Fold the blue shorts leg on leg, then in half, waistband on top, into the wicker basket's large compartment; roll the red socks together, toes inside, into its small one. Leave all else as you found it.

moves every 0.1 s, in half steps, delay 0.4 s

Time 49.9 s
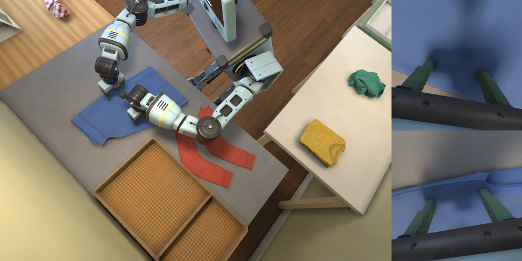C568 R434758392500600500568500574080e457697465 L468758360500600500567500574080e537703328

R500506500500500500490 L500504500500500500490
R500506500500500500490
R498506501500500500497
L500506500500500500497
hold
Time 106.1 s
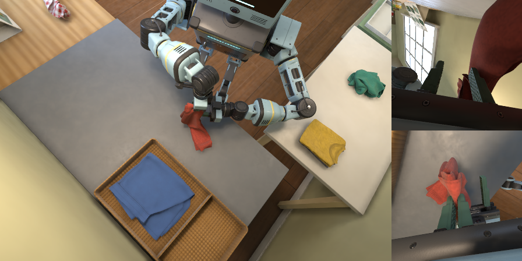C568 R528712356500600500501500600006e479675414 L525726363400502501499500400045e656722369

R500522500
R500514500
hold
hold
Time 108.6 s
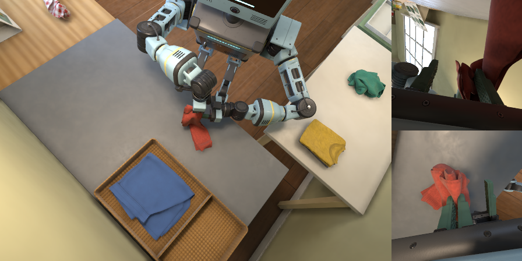C568 R528720359500600500501500600006e476679414 L525726363400502501499500400064e656722369

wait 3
L500500500500500500490
R503500505
R505500511 L500500500500500500482
R506500512
R505500511 L500500500500500500490
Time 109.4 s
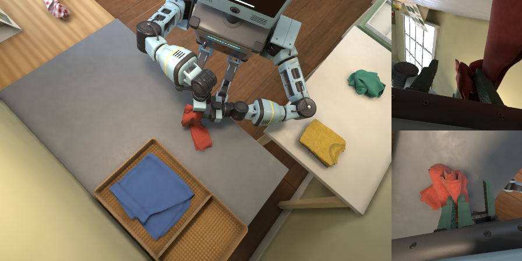C568 R528720359500600500501500600006e476679414 L525726363400502501499500400062e656722369

R505502509
R501502506500500500500 L500500500500500500488
R500500504
R501500502
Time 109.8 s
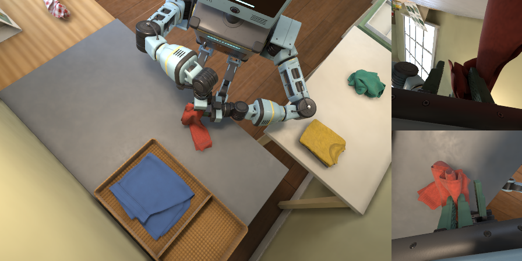C568 R529720362500600500501500600006e475679414 L525726363400502501499500400034e656722369

R501500502
L500498500500500500478
hold
hold
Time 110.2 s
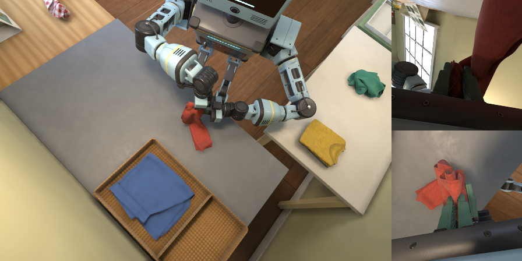C568 R529720362500600500501500600006e474679415 L525726363400502501499500400022e657722369

R500502500
hold
hold
R501500502
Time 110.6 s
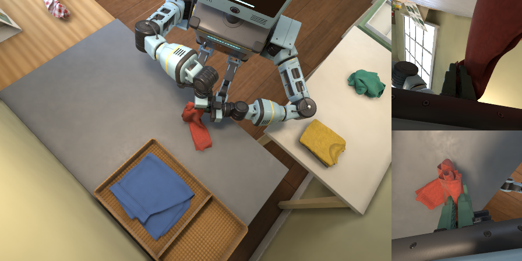C568 R529720363500600500500500600006e474679415 L525726363400502500500500400005e657722369

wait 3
R500502500500500500510
R500500500500500500505
hold
hold
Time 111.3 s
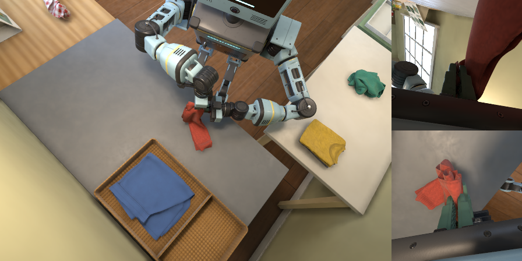C568 R530721363500600500501500600006e474679415 L525726363400502500500500400005e657722369

R500500500500500500512
R500498500
R500496500500500500516
R500496500
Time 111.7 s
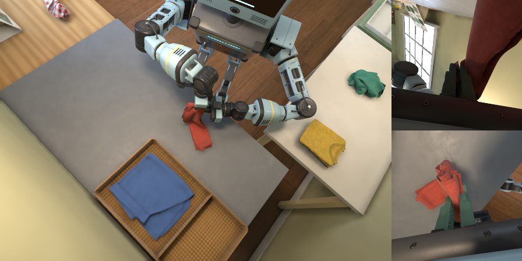C568 R529720363500600500500500600011e474679415 L525726363400502500500500400005e657722369

R500492500500500500505
R500484500
R498474501500500500505
R496466500
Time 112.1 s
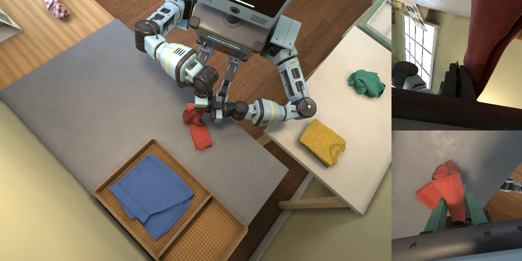C568 R529720363500600500500500600034e474679415 L525726363400502500500500400005e657722369

R496462500500500500506
R496462500
R493466499500500500510
R488472499
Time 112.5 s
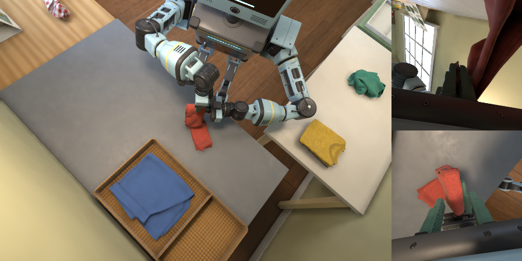C568 R529715363500600500500500600044e475676415 L525726363400502500500500400005e657722369

R482474500500500500509
R476476501
R469480500500500500510
R464482500
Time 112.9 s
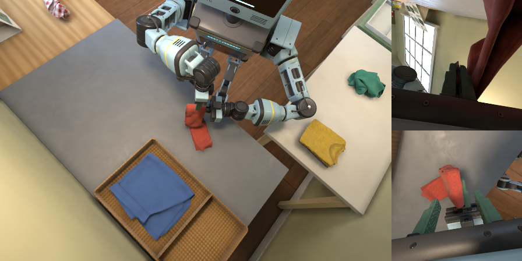C568 R527707363500600500500500600060e476673416 L525726363400502500500500400005e657722369

R460482500500500500511e481488516
R456482502
R465488502
R482496500
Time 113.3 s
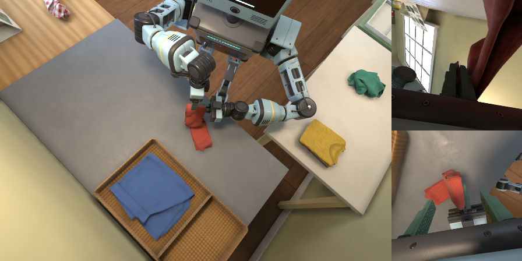C568 R521703363500600500500500600079e473671418 L525726363400502500500500400005e657722369

hold
hold
hold
hold
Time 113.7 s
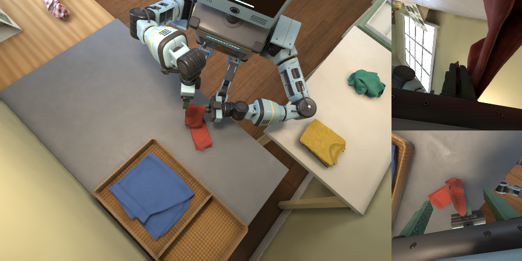C568 R514700363500600500500500600090e469670421 L525726363400502500500500400005e657722369

L500502500473500500500
L500502500445500503500
L500500500437502503500
L500500500436502501500
L500500500436500501500
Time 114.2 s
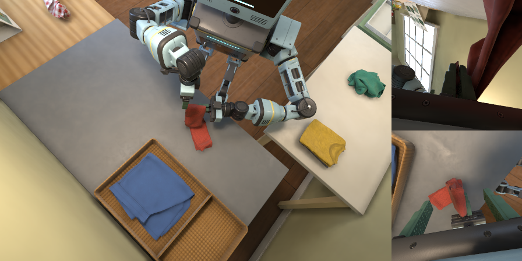C568 R514700363500600500500500600090e469670421 L525726363400502500500492400005e657722369

L500500500436500501500
L500500500436502501500
L500500500437502503500
L500500500437500503500
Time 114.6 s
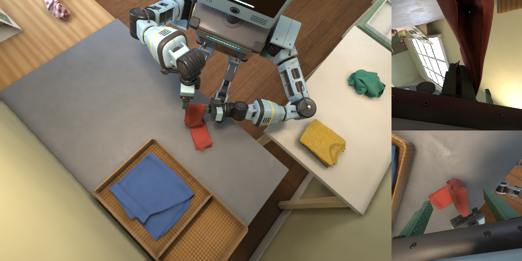C568 R514700363500600500500500600090e470670421 L525726363400502500499447415005e657722369

L500500500436500501500
L500500500436502501500
L499500498437502503500
L499502498437500503500
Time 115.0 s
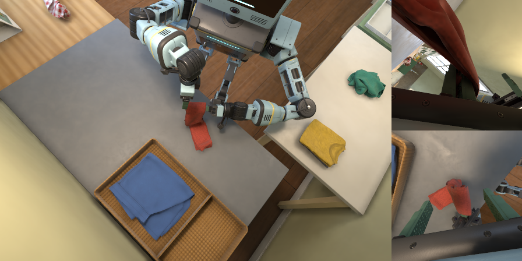C568 R514700363500600500500500600090e470670421 L525726363400501500499413450005e656723369

L500500500436500501500e498516505
L500500500436500501500e501530511
L502500499436500501500e498528510
L502500499437502503500
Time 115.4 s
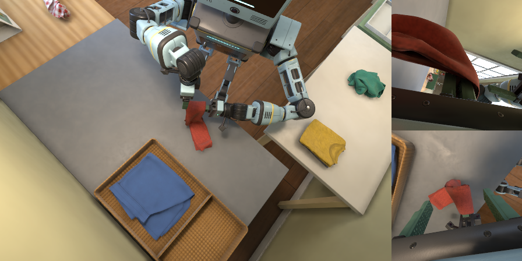C568 R514700363500600500500500600090e470670421 L525726362400501501499400497005e656724370

L500500500437502503500
L500500500436502501500
L500500500434500502500
L500500500434500502500
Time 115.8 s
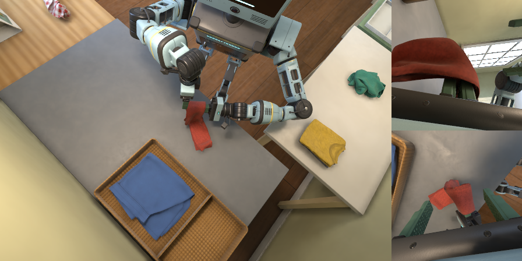C568 R514700363500600500500500600090e469670421 L525726363400501501499410544005e656729371

L500500500436502501500e496508502
L500498500436502501500
L500500500441502503500
L500498500463500503500
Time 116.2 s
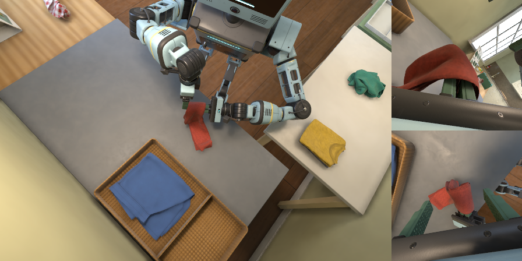C568 R514700363500600500500500600090e469670421 L525726363400501501500442581005e656731372

L500502500487500500500
hold
hold
hold
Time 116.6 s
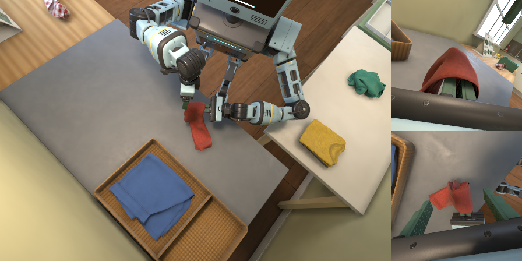C568 R514700363500600500500500600090e469670421 L525726363400501501501478598005e656733372

L500498500485500501500
L500496500469500500500
L500496500462500501500
L500498500462500501500
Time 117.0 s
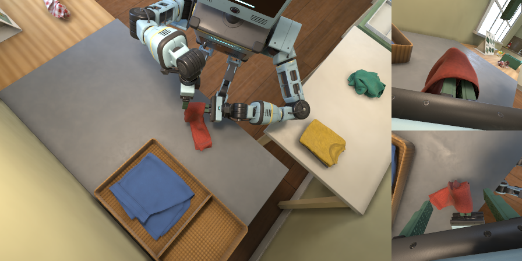C568 R514700363500600500500500600090e469670421 L525726363400502501501479598005e656732372

L500498500462500501500
L500496500462500501500
L500496500462502501500
L500498500462502501500
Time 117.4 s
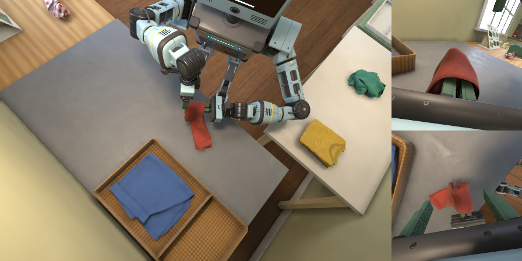C568 R514700363500600500500500600090e469670421 L525726363400502501501504600005e656732372

L499498498464500500500
L500496500465500502500
L500496500463500503500
L500498500462500501500
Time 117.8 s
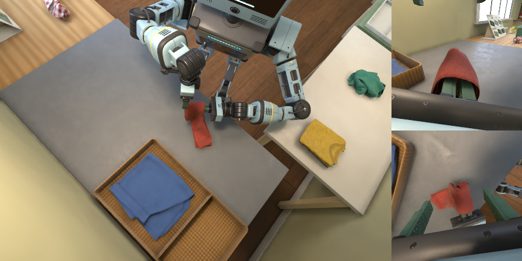C568 R514700363500600500500500600090e469670421 L525725363400502501502532595005e656731372

L500496500462500501500
L500496500462502501500
L500498500464502500500e499506503
L500498500464500500500e496518506
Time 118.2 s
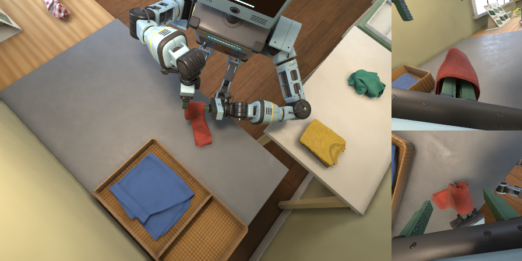C568 R514700363500600500500500600090e469670421 L525724363400502501501557582005e656731372

L500498500462500501500
L500496500462500501500
L502496499462500501500
L500498500462500501500
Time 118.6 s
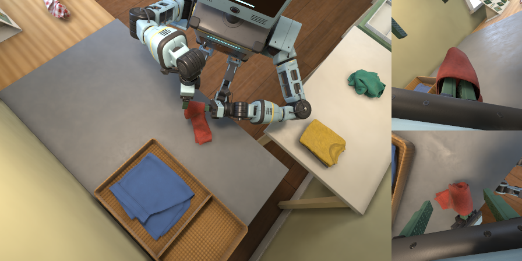C568 R514700363500600500500500600090e469670421 L525724363400502501502577564005e656731372

L500498500464500500500
L500496500464502500500
L500496500462502501500
L500496500462500501500
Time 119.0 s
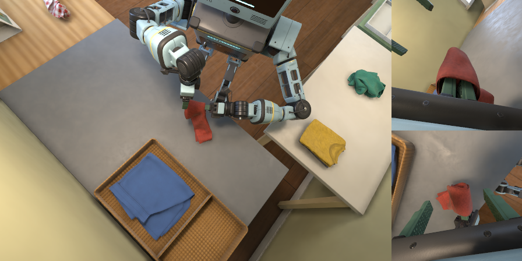C568 R514700363500600500500500600090e469670421 L525723363400502500502592540005e656730372

L500496500462500501500e500498500
L500496500463500503500
L500498500465502502500
L500498500464502500500
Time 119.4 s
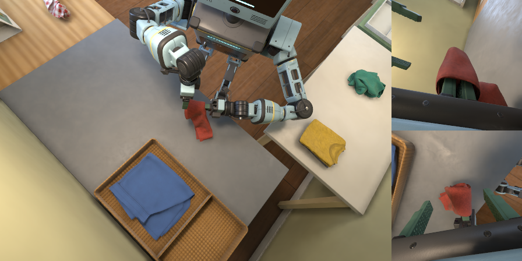C568 R514700363500600500500500600090e469670421 L525722363400502501502599513005e656728371

L500496500462500501500
L500498500464500500500
L500498500478500500500
hold
